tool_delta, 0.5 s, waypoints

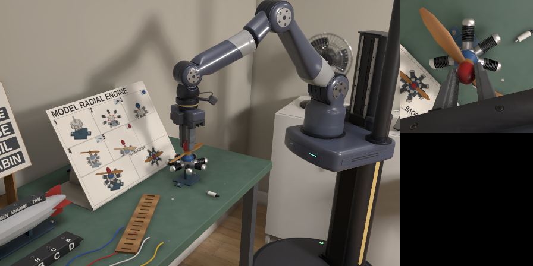R -31 503 1235, 0 100 0, 65 0 -76, 25. Base. Camera 625, 1 35 94, 100 -2 0

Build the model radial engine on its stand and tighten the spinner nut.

R500500500500500500511
